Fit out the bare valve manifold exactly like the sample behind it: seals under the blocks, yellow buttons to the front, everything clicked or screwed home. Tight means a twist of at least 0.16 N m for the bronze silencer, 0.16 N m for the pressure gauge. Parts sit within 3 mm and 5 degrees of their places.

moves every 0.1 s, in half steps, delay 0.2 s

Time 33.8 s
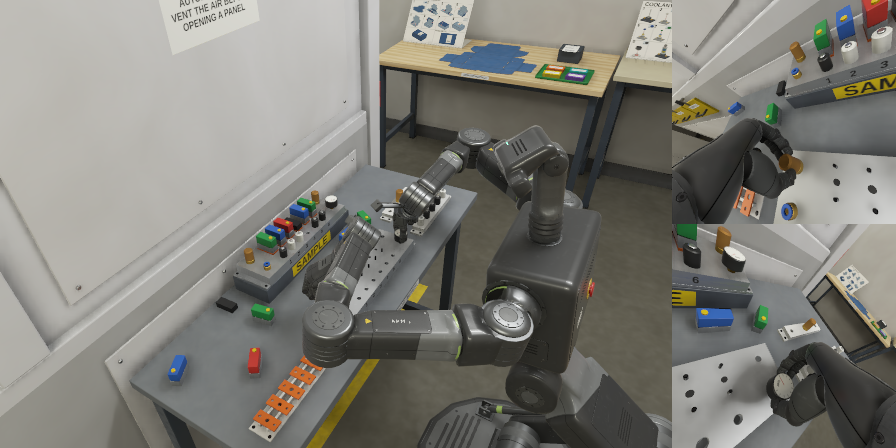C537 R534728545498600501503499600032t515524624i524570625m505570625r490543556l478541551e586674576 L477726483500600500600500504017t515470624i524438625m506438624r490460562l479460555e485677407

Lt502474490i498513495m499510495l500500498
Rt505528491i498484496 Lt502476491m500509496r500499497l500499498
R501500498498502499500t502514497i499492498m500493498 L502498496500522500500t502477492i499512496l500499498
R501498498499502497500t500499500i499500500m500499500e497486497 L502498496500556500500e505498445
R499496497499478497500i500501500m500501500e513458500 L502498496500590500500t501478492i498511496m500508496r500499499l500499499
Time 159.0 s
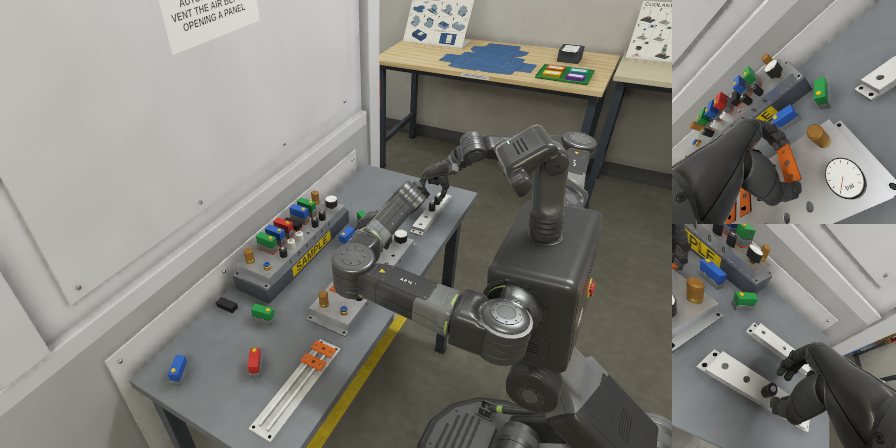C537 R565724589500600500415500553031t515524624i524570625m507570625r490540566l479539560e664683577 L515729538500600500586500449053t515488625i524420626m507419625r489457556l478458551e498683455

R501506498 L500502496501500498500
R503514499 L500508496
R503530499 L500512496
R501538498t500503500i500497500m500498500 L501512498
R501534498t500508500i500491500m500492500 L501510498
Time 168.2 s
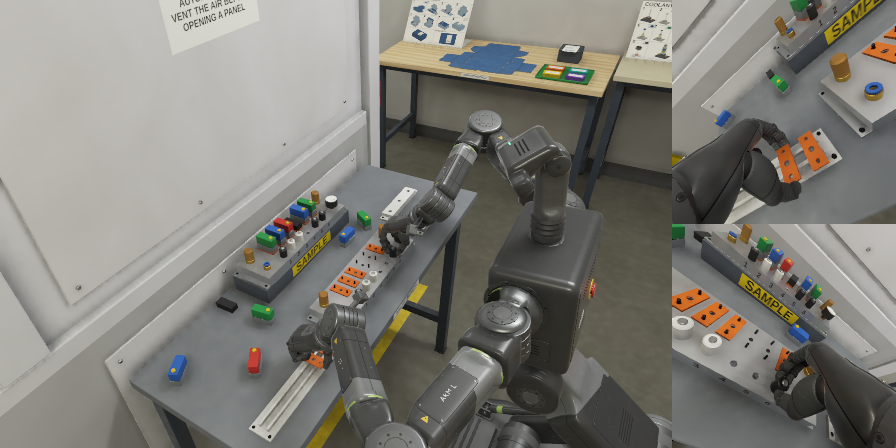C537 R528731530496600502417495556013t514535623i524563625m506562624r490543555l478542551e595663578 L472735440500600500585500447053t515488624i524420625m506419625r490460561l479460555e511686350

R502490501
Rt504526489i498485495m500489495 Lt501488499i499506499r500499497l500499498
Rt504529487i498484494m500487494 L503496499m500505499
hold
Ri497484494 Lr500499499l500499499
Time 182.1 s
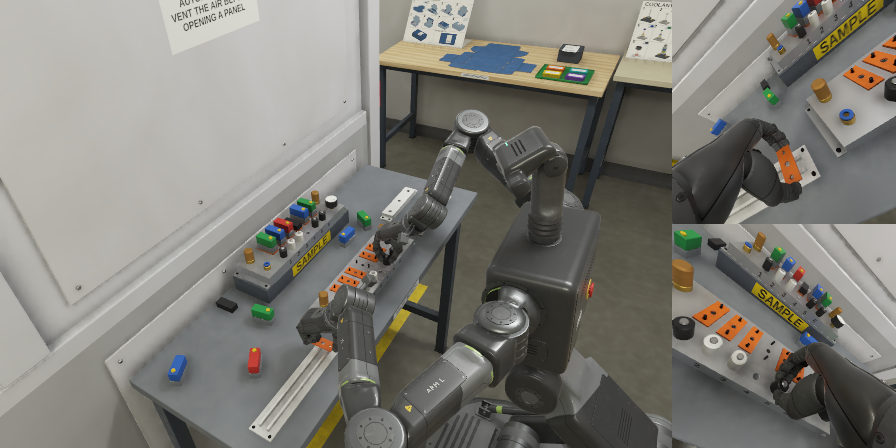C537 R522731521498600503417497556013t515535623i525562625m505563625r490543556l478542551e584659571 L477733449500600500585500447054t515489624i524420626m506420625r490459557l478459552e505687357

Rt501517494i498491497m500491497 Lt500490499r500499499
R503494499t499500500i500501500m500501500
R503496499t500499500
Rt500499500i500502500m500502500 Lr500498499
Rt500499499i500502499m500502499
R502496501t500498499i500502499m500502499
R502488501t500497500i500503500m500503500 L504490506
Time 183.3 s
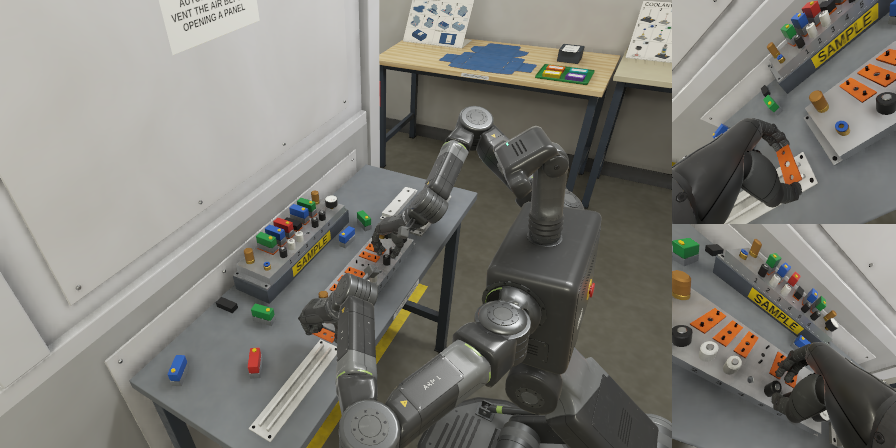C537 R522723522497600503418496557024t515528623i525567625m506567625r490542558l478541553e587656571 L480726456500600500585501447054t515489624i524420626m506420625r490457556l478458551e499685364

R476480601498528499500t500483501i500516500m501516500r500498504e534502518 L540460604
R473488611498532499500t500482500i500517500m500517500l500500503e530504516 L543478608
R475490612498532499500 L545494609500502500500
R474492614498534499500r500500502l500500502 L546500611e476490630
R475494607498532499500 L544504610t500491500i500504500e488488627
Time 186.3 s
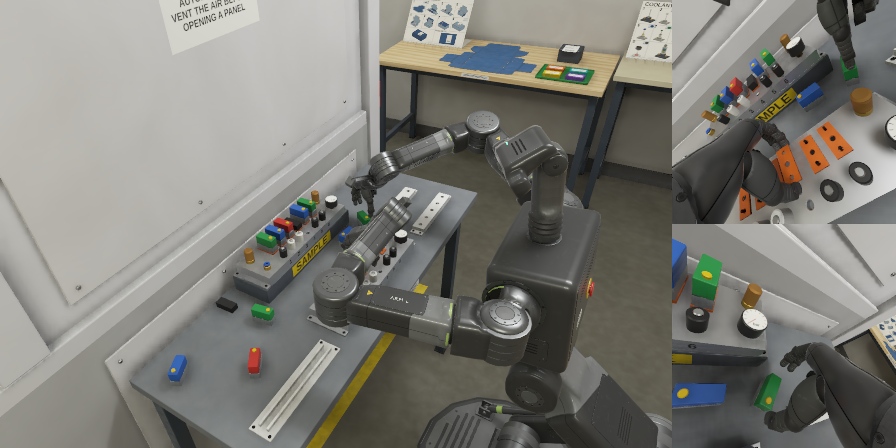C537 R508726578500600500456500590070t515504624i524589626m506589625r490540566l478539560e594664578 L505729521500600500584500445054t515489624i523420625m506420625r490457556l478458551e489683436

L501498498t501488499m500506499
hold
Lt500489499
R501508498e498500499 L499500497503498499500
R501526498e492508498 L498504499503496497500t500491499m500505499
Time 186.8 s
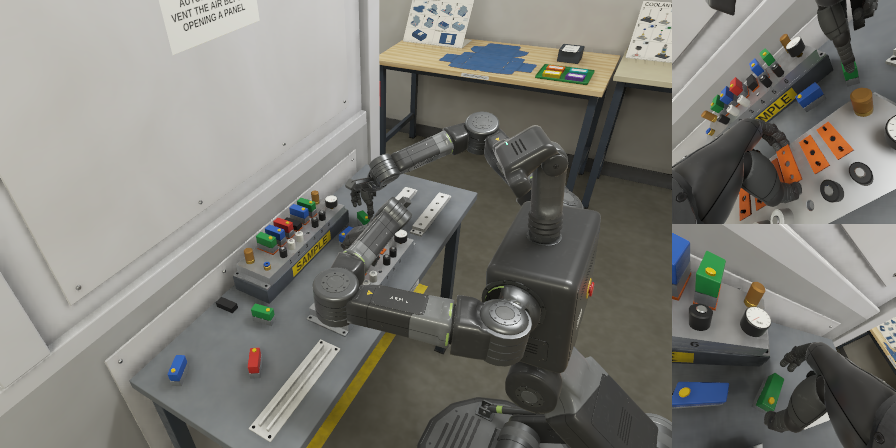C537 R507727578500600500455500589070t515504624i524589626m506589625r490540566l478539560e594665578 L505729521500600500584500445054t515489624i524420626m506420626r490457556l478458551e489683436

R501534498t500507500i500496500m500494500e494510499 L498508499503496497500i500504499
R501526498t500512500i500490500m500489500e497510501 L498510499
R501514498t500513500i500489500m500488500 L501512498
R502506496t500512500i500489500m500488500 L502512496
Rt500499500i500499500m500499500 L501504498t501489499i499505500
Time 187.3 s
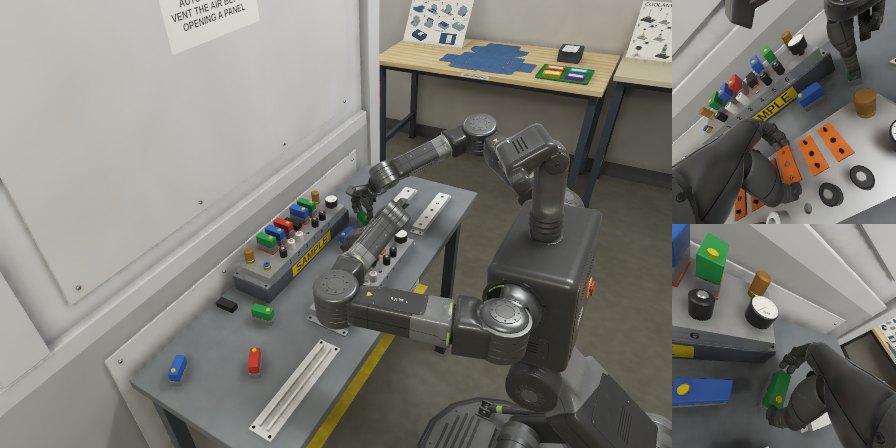C537 R507734578500600500455500589053t515513624i524581626m506581625r490540566l478539560e593666578 L504732521501600502585500447054t515489624i524420625m507420625r490457556l478458551e489685436

Rt501517498i499493499m500492498r500500499l501500499
Rt503536491i498484497m499484495r500500497l501500497
Rt505548483i498477495m499477492
R501494498r500500497
R501486498t505548482i498474494m500475491r500500497l500500498
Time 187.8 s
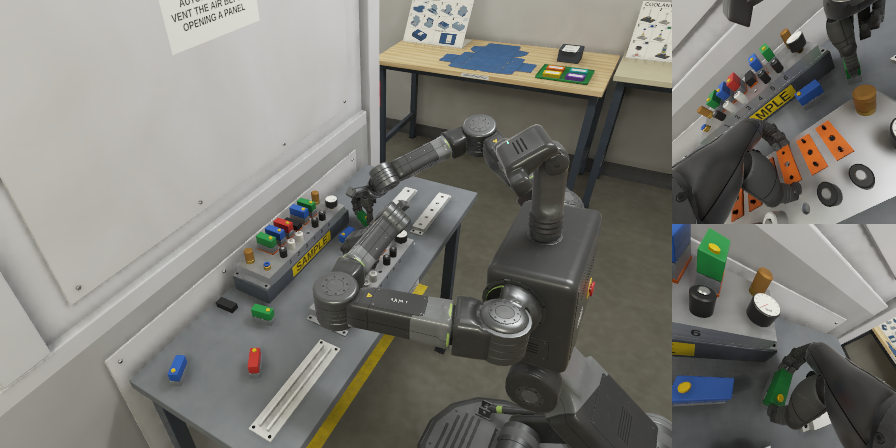C537 R507734578500600500455500589050t515515624i523579626m506579625r490540563l479540557e593667578 L504732521501600502585500447054t515489624i524420625m507420625r490457556l478458551e489685436

R501476498l500500498
R501470498r500500497l500500498 Lt501490500i500504500
R501470498r500500497l501501498
R501474498
R501480498r500501498l500501498 Lt501489499
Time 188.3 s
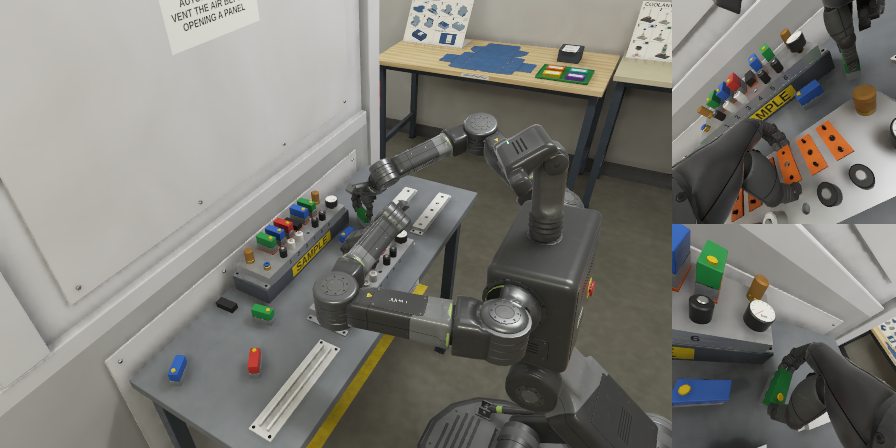C537 R507729578500600500455500589049t515515624i524579626m507579625r490540559l479540554e594665578 L504733521501600502585500447054t515489624i524420626m506420625r490457556l478458551e489685436

Lt501488499i500505499
Lm499506499
Rr499501499l500501498
hold
Lt501491500i500504500m500504500
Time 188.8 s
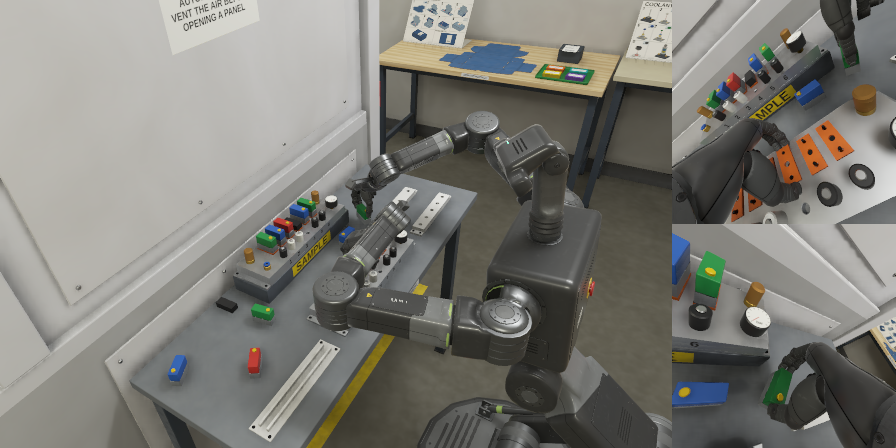C537 R507727578500600500455500589049t515515624i524579626m507579625r490541557l478541552e594664577 L504733521501600502585500447054t515489624i524420625m506420625r490457556l478458551e489685436

Rr500501499 Lt500497500i500501500m500501500
Lt500501500i500499500m500499500
L501500498501500498500t500501500i500499500
Lt500502500i500498500m500498500
Lt500502500i500497500m500497500
Lt500505500i500494500m500492500r500501501l500501501
Lt500503500m501491501r500501502
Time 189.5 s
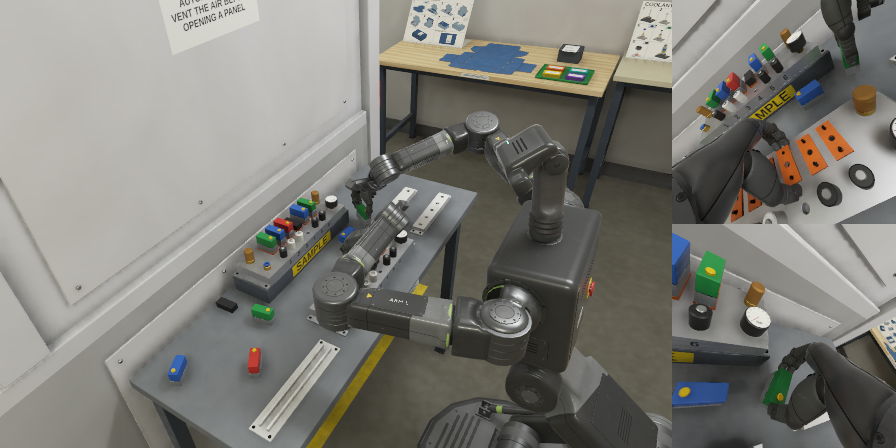C537 R507727578500600500455500589049t515515624i524579626m507579625r490542556l478542551e594664577 L504733521502600502585500447058t515492624i524418625m506419625r490457556l478458551e489686435

Lt500501500m501492501r500502506l501502505
Lm501494501r500501504l500501503
Lm500497500r500502507l501501506
L499496497m500501500
Lm500503500r500501504l501501504
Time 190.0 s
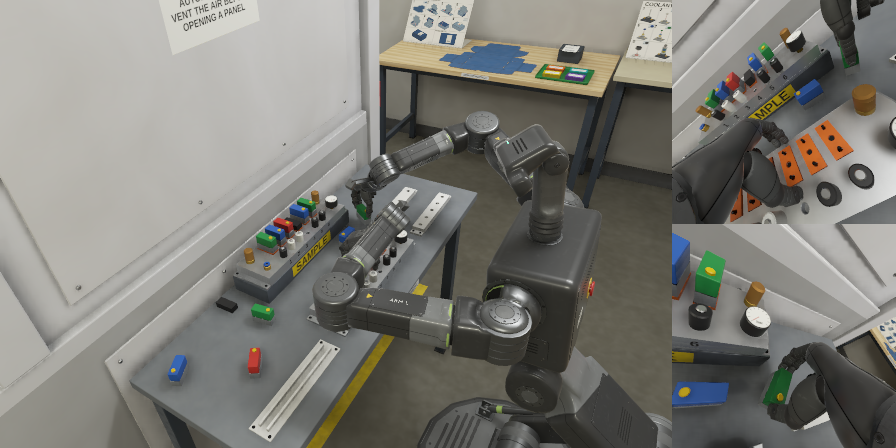C537 R507727578500600500455500589049t515515624i524579626m507579625r490542556l478542551e594664577 L504733521502600502585499447068t515495624i524413625m507409626r490459561l478460555e489686435

Lr500500502l500500502
L502494496i499500500l500500501
L502482496
R500494496 L502468496t500502500i500498500m500498500
R502484486500496500500 L498450495
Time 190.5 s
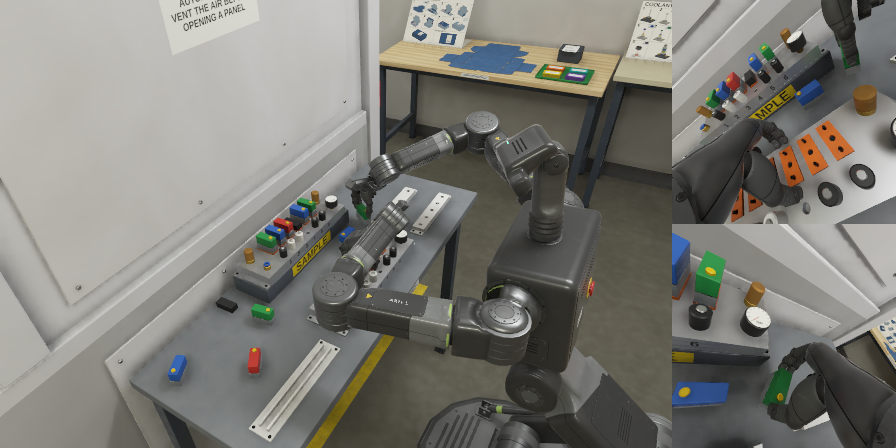C537 R507727578500600500455500589049t515515624i524579626m507579625r490542556l478542551e594664577 L504732521502600502585499447066t515494624i524413625m507412626r490460566l479461559e489685435

R506468472500492500500 L493438486i500498500
R511450452500484500500 L476446461
R512436435500474500500e517468497 L461464432
R513434423500468500500e516466494 L446482411
R515442419500466500500e517470497 L439490404500498500500e486494392
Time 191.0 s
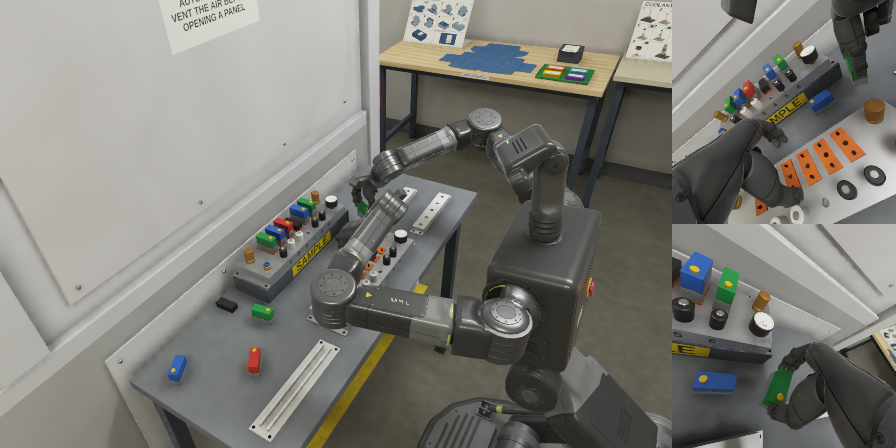C537 R509719570500600500446500584049t515515624i524579626m507579625r490542556l478542551e596660577 L500720514502600502585500447070t515496624i524411625m507410626r490460566l479461559e487680427

R516464422498468499500e513484500 L426494411
R514482425497468501500e507490499 L414488423499498502500
R517506424498466499500 L406492433
R515516423500466500500 L400490441
R515526428500474500500 L395490452498498499500
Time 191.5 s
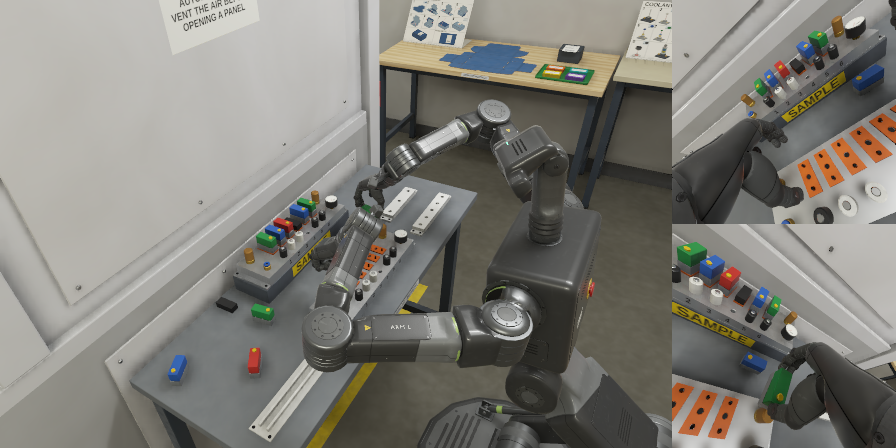C537 R513712550500600500424500565049t515515624i524579626m507579625r490542556l478542551e599656577 L480718493501600502585500448070t515496624i524411625m507410626r490460566l479461559e485680402

R513534438500482500500 L392490466499498502500
R509536462498490499500 L387490477499498502500
R505532485 L387492483499498502500
R503518497 L388500495e496498523
R503506499 L391508507501498503500e494500537
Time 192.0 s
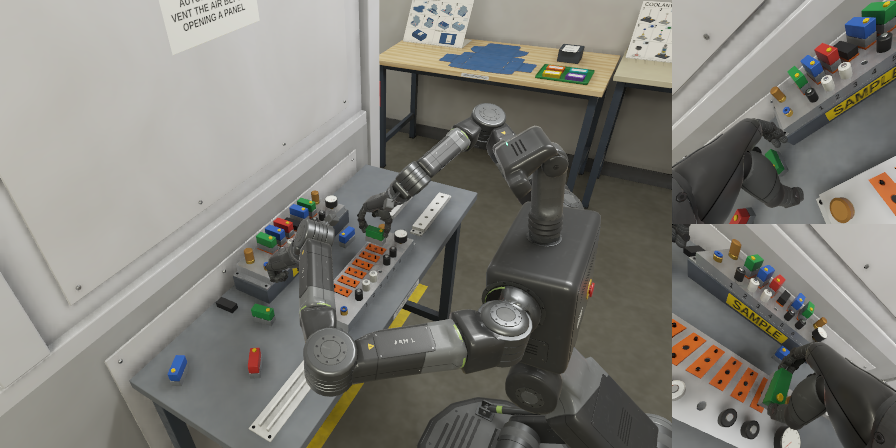C537 R515720538500600499415500553049t515515624i524579626m507579625r490542556l478542551e596659576 L451716485501600501586499449070t515496624i524411625m507410626r490460566l479461559e486682395

Rt506548482m498474492r500501499 L391514516e493504554
L392520519499498502500e493510567
L392522521499498502500e496510582
L396526521e501510589
L419536518
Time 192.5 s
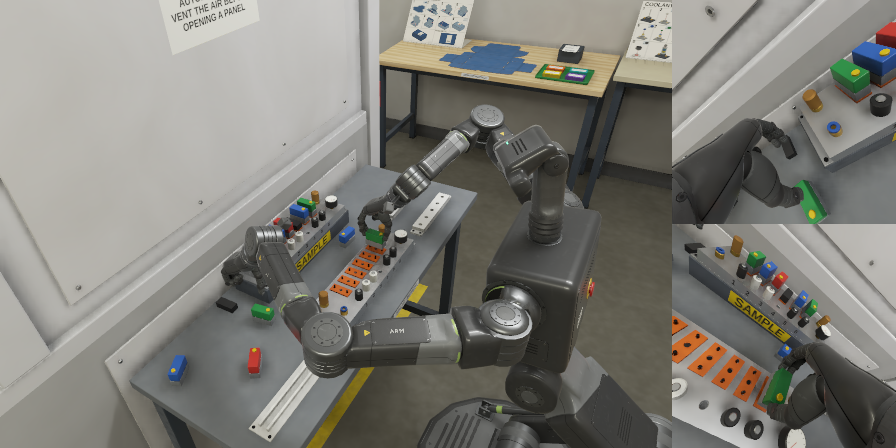C537 R515721537500600499415501553049t516515625i524579626m506579625r490543556l478542551e595659576 L423721488502600500587499450070t515496624i524411625m507410626r490460566l479461559e485683409

L450548512500498504500
L479548508
L494540504
L502524501
hold
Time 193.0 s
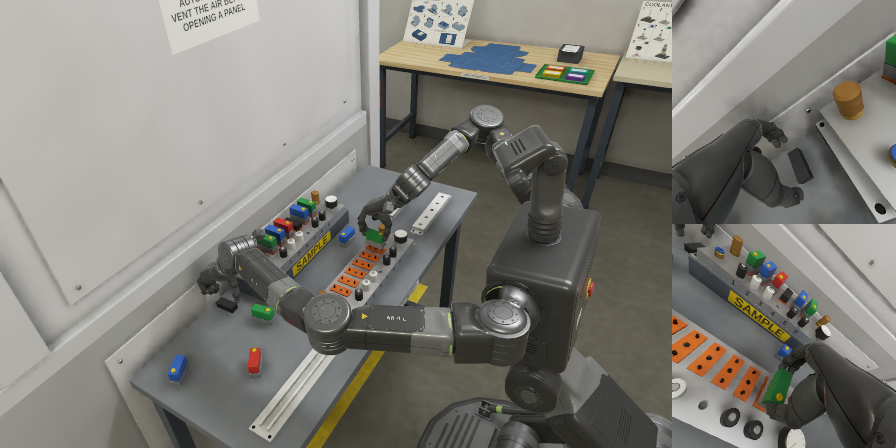C537 R515721537500600499415501553049t517515625i524579626m506579625r490543556l478542551e595659576 L410731490500600500587500451070t515496624i524411625m507410626r490460566l479461559e486687421

L504498500500500500500
Rt503548481i498475494m500475491
hold
hold
hold
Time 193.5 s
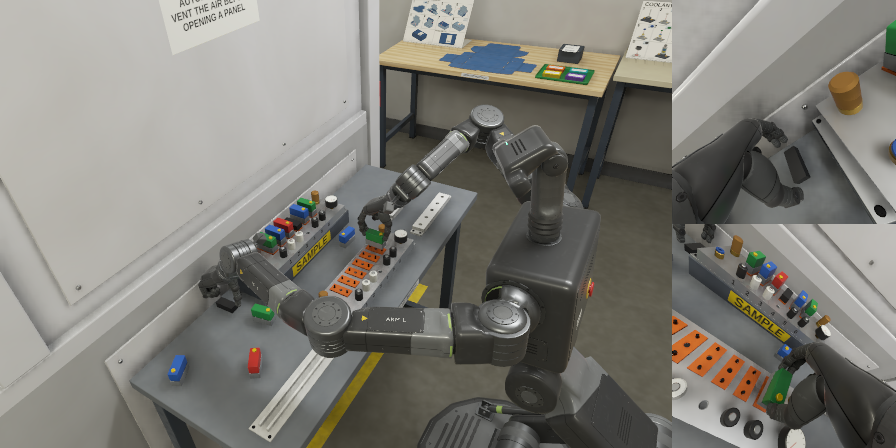C537 R515721537500600499415501553049t516515624i524579626m507579625r490543556l478542551e595659576 L410733490500600500587500451070t515496624i524411625m507410626r490460566l479461559e486688421

R504498502 L504496502
hold
R504498502
hold
hold
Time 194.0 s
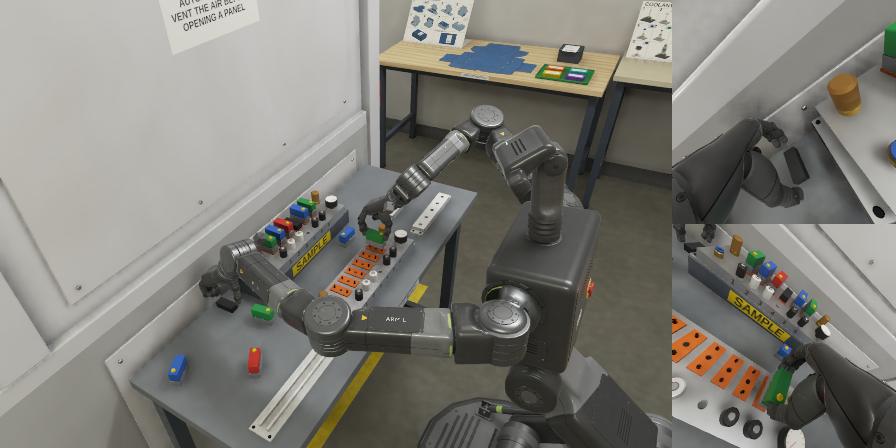C537 R515721538500600499415501553049t516515624i524579625m507579625r490543556l478542551e596659577 L411733491500600500587500451070t515496624i524411625m507410626r490460566l479461559e486688421

hold
R503502499502498501500 L503506499
R503508499 L503514499
R501510498502498501500 L503522499
R500510500 L503524499t500498500i500503500m500503500
R503510499 L503522499t500492500i500509500m500508500
R503512499e496500498 L503516499t500488500i500512500m500512500
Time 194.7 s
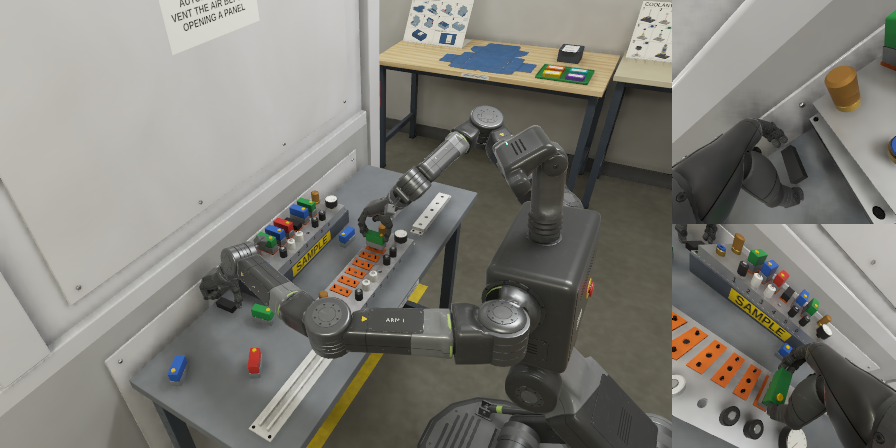C537 R515723538500600500415500552049t516515624i524579625m507579625r490543556l478542551e595660577 L411736491500600500587500451070t515496624i524411625m507410626r490460566l479461559e486690421

R503512499 L503506499t500489500i500512500m500512500
R501514498 Lt500490500i500497500m500512500
R503518499 Lt501492500i500503500m499503499
R502524501 Lt502473495i499512498m499511496r500500498l500500498
R504528502 Lt504457486i498523495m499520492r500500497
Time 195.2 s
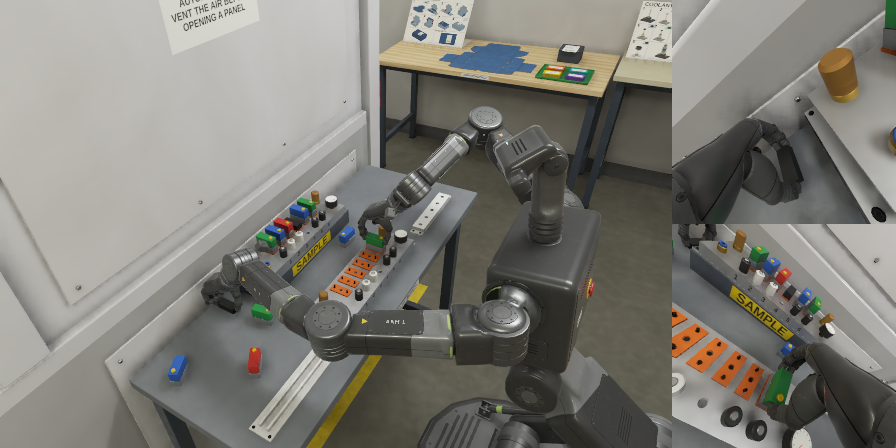C537 R515725538499600500415499552049t515515624i524579625m507579625r490543556l478542551e595660577 L411739491500600500587500451053t515488625i524419625m507421627r490460566l479461559e486691421

R504530502 Lt504454484i498523495m499523492l501500497
L499490502t504452482i498526494m499526491r500500497
L499482502r500500497l501499498
R504518500 L499472502l500500498
R504508500 L502470501r500500497l500500498
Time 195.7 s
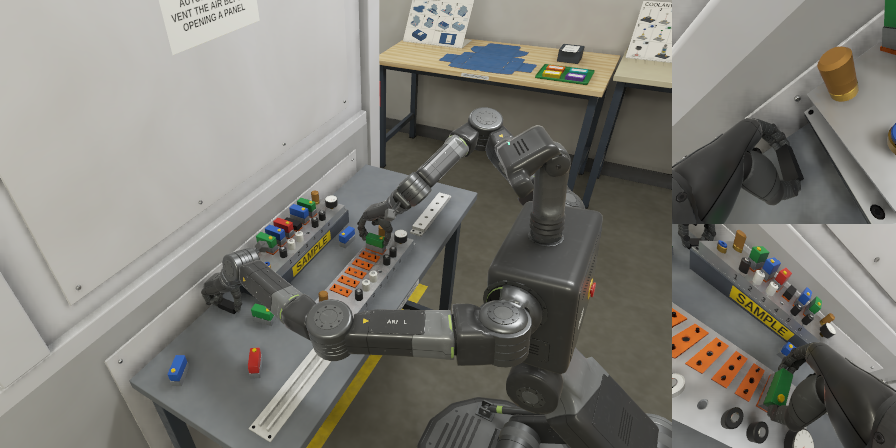C537 R514726538498600500415498552049t514513624i524578625m507578624r490543556l478542551e595661577 L411738490500600500587500451049t515485625i524421625m506421625r490460562l479461556e486691422

R504498500 L502472501
R505490498 L503478499r500499497l500499498
R505488498 L503484499
hold
Lr499499498l500499498
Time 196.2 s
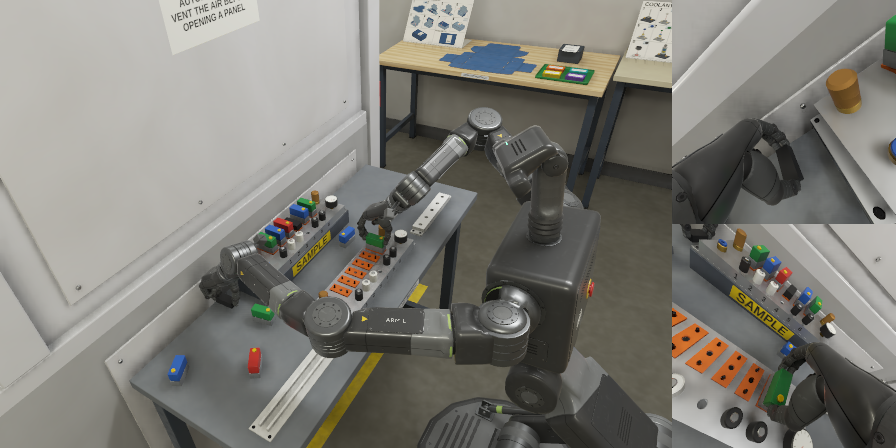C537 R515725538500600500415500552049t515514624i524578625m507578625r490543556l478542551e595661577 L410733491500600500587500451049t515485625i524421625m506421625r491459558l479460553e486688421

hold
hold
Lt504453482r500498499
hold
L505498498
hold
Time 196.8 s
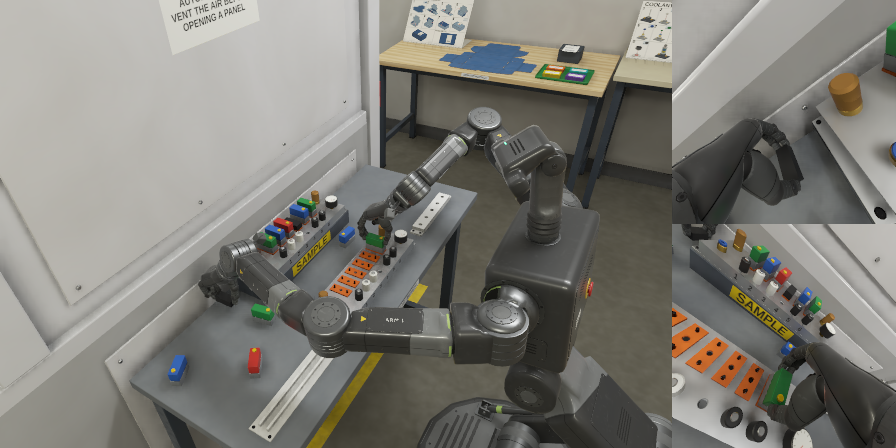C537 R515725538499600500415499552049t515514624i524578625m507578625r490543556l478542551e595661577 L410733491500600500587500451049t515485624i524421625m506421625r490457556l478459551e486688421

hold
hold
R504492500t502526495i499487498m499487497 L504478500
Rt499500500i500499500m500499500 L507458499
Rt500499500i500501500m500501500 L517440497e501470489
Rt500499500i500501500m500501500 L534440493
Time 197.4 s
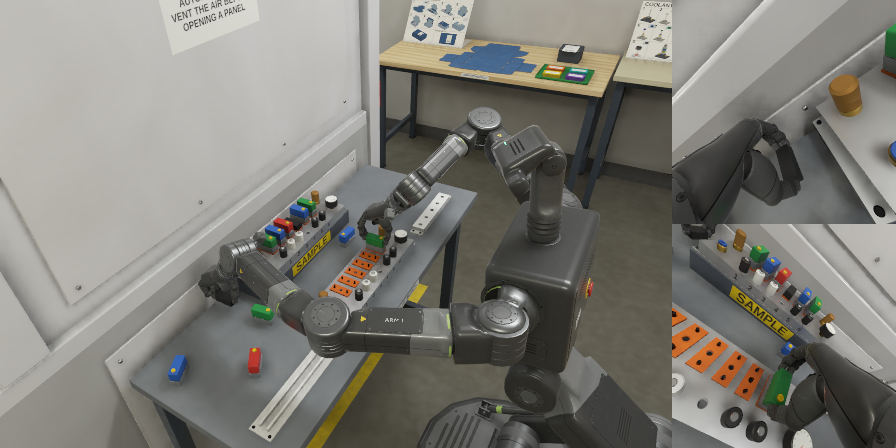C537 R515725538499600501415499552051t515513624i524579625m507579625r490543556l478542551e595661577 L411729491500600500587500451049t515485624i524421625m506421625r490457556l478459551e486687420

R503494499t500499500i500501500m500501500 L562448489
R503494499t500498500i500502500m500502500 L589462484
R503486499t500492500i499508500m500508500r500499504l500499503 L606472480500502500500
R503472499t500494500i499510500m499510500 L608474479
R498456504t500497500i499506500m499506500r500498507l501498506 L611478483e506488443
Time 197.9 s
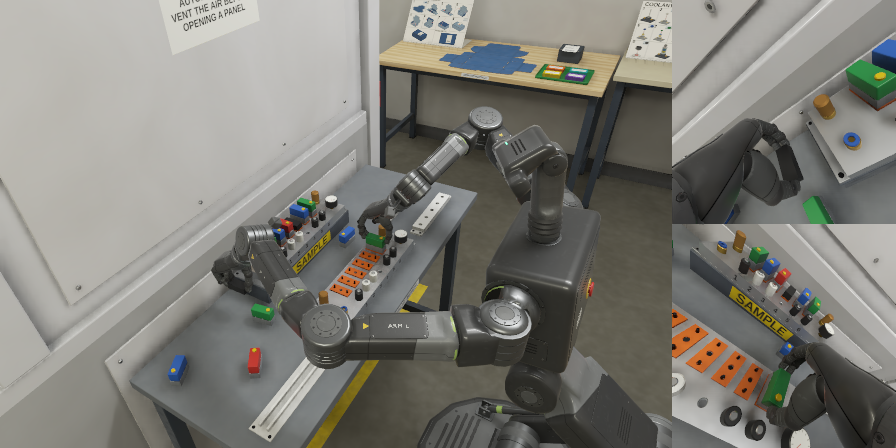C537 R515723538500600500415500552060t515509624i524584625m507584626r490542556l478542551e595660577 L427718488499600501587501451049t515485624i524421625m506421625r490457556l478459551e485682406

R491444511500504500500t500498500i500503500m499503500r500499504l500499503 L612482490e507486457
R475448526500512500500i500499500m500499500r500500502 L613490499499502497500e505492469
R458458540500522500500r500500502l500500502e478478481 L614496506e502498486
R444466551500530500500 L613502512e500496500
R437468555500534500500 L613502517501500498500
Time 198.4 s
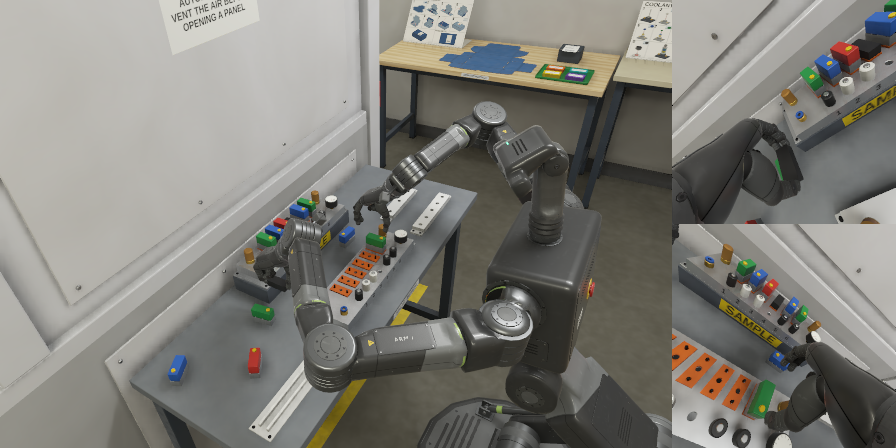C537 R510712542500600500419500559071t515504624i524590625m506590626r490541562l478540556e595655575 L455715486499600501586501450049t515485624i524421625m506421625r490457556l478459551e486680395

R440472554502534501500r500500502l500500502 L612504525501502498500
R445474552501530503500 L609506535
R459480541501522503500 L605508550
R474486528l501499501 L597508562e493496583
R488492512r500499501 L586508572501502498500e499492594
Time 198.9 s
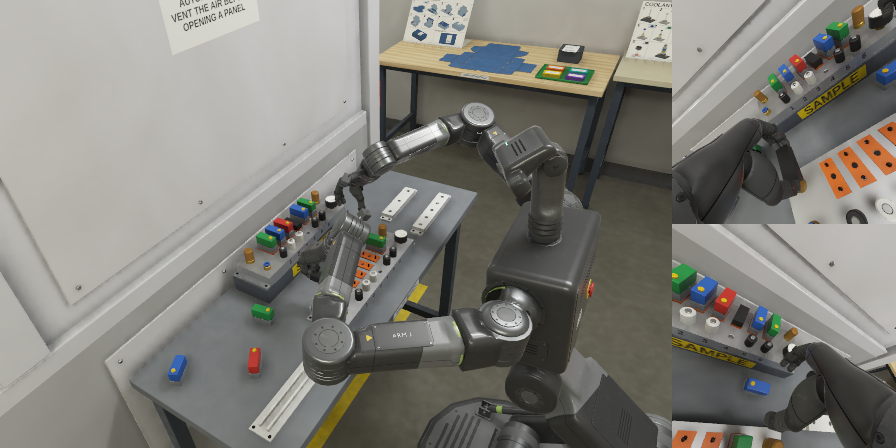C537 R495706555500600500437500578071t515504624i524589625m506590626r490541565l478540559e585654569 L482717493500600501586501449049t515485624i524421625m506421625r490457556l478459551e485680403

L579508578e505492599
L571508585
L564510586t503453482m500525492
L549516575
R503498499500502500500 L531522556
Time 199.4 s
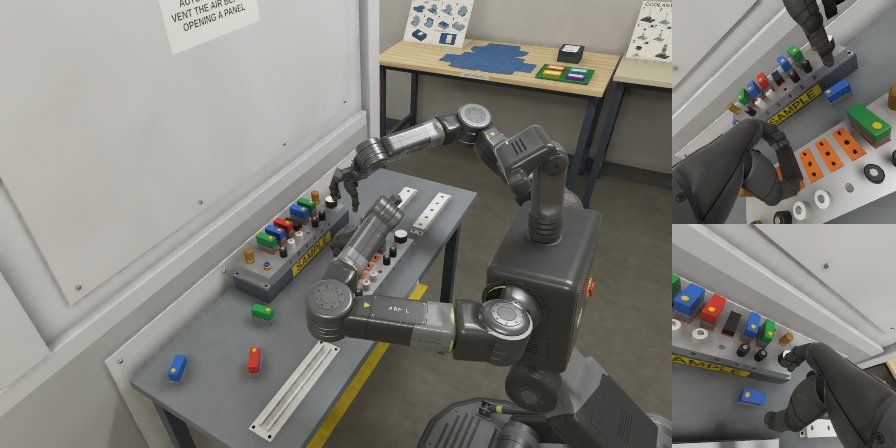C537 R494705557499600500438499578071t515504624i524589625m506590626r490540566l479539560e584654568 L501720513501600502586500448049t514485624i524421625m506421625r490457556l478459551e487679428

L515528529
R502496496500500500500 L507530510
L501520498
Lt508453483
hold
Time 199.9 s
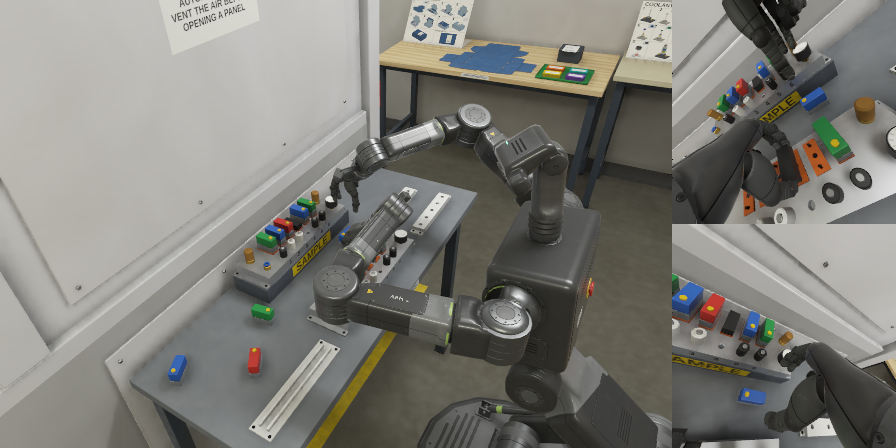C537 R494705557499600500438500578071t515504624i524589625m506590626r490540566l479539560e584654568 L505727521501600502586500448049t511485624i524422625m507421625r490457556l478459551e489683437

hold
hold
hold
L499498497t508452482
hold
hold
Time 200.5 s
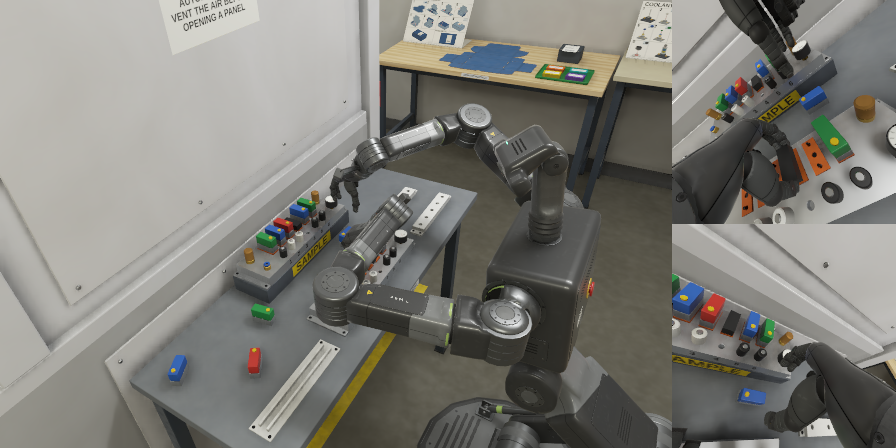C537 R494705557499600500438500578071t515504624i524589625m506590626r490540566l479539560e584654568 L505727521501600502586500448049t513486624i524422625m507421625r490457556l478459551e489683436

hold
L498500499500496500500
L498504499501492498500
L500508500501492498500e500500504
L503510499
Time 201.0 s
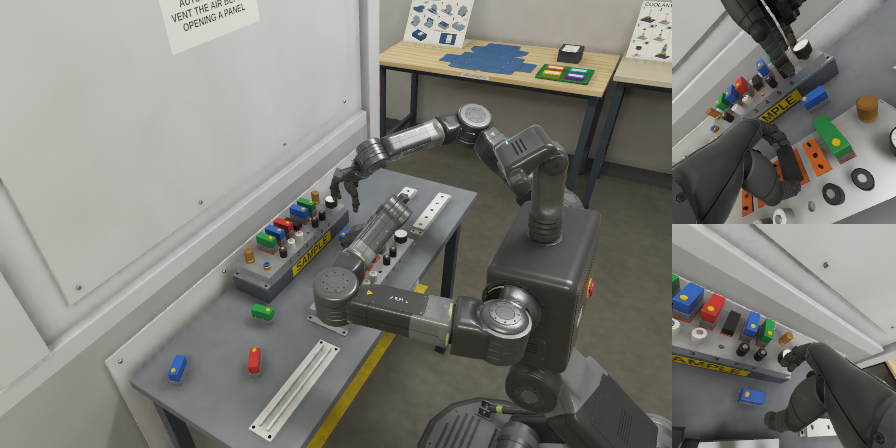C537 R494705557499600500438500578071t515504624i524589625m506590626r490540566l479539560e584654568 L504727521501600502587500450049t515486624i524422625m507421625r490457556l478459551e489683437

L501510498
R501496498 L501510498
L501514498
L503516499
L503518499
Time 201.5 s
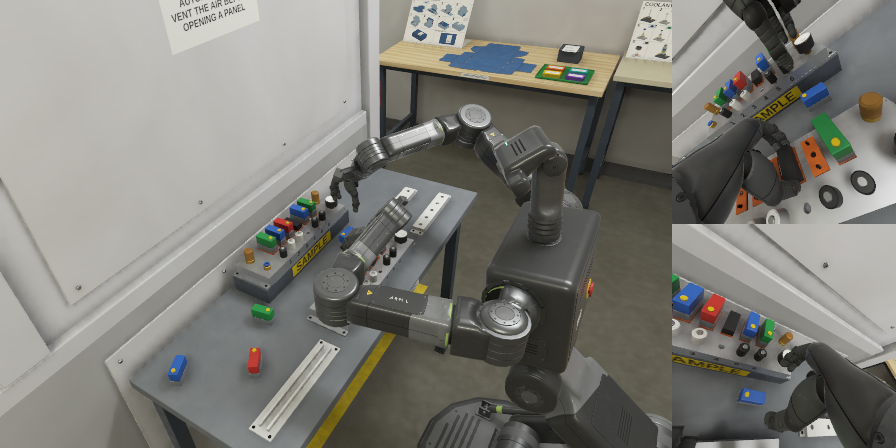C537 R494705557499600500438500578071t515504624i524589625m506590626r490540566l479539560e584654568 L504731521501600502588500452049t515486624i524422625m507421625r490457556l478459551e489684437

L501522498
L501526498
L501528498
hold
L501526498496500498500
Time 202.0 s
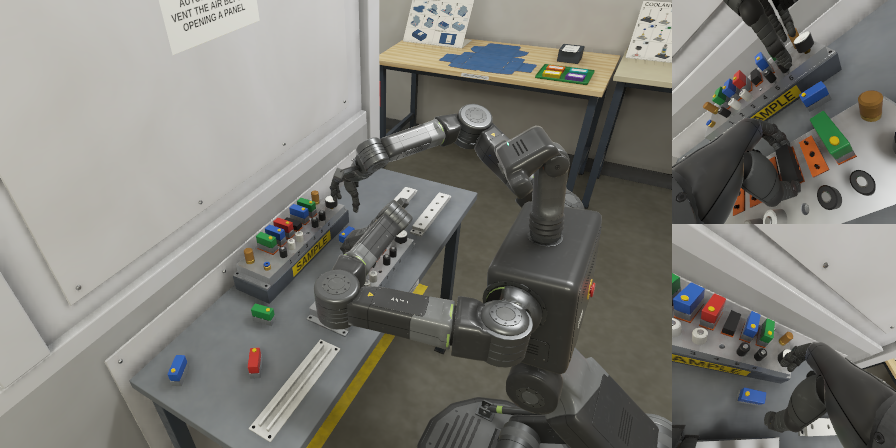C537 R494705557499600500438499578071t515504624i524589625m506590626r490540566l479539560e583654568 L504731521501600503588501452049t514487624i524423625m507422625r490457556l478459551e489685437

L501516498
L503506497
L503496497
L503486497
L503486497
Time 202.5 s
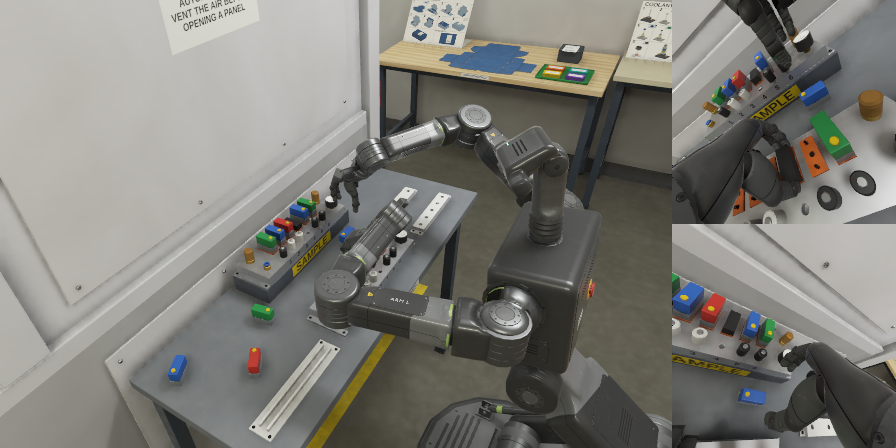C537 R494706557500600500438500578071t515504624i524589625m506590626r490540566l479539560e583654568 L504731521501600502588500452049t515487624i524423625m507422625r490457556l478459551e489685437

Lt505451482
hold
hold
hold
Lt502474495i498513498m499513497
L501492498t500501500i500501500m500501500
